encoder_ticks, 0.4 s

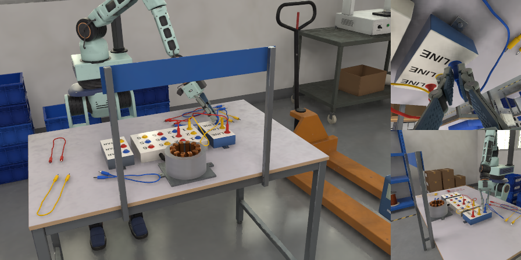R joints -44 52 -5 106 -39 -15 31, 485 424 880, 35 45 -83, -79 61 0, 11. Torso joints 451. Base. Camera 1983 -203 1546, -86 31 -41, 35 94 -3
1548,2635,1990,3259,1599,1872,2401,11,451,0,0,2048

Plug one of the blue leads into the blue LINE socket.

1549,2636,1990,3259,1599,1870,2400,26,451,0,0,2048
